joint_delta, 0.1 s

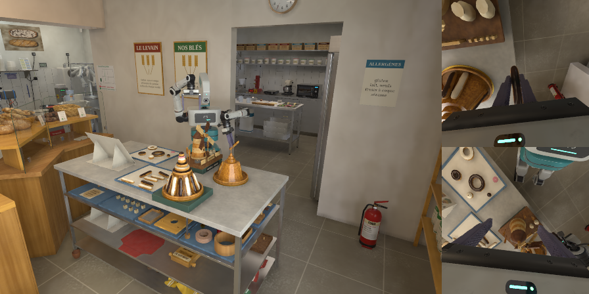R joints 158 10 -136 57 -24 111 -149, 416 -146 467, 0 0 -100, 0 100 0, 128. L joints 107 25 -99 79 -91 95 -77, 571 184 166, 18 23 -96, -78 63 0, 24. Torso joints 375. Base. Camera 2729 -270 891, -94 15 -32, 16 99 1

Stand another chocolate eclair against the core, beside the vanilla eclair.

L480482486464429420337497 B500500500
